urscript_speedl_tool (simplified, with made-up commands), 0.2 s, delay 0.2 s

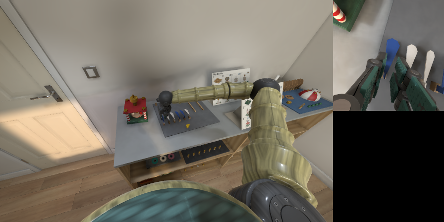R -27 594 595, -10 94 32, 95 -1 32, 18. Base. Head -21 42. Camera 1490, 0 68 74, 100 0 0

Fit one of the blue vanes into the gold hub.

speedl(in_tool([0.000, 0.000, 0.000, 0.00, 0.00, 0.00]), a=5)
rq_move(213)
set_base([0.000, 0.000, 0.00])
set_head([0.00, 0.00])
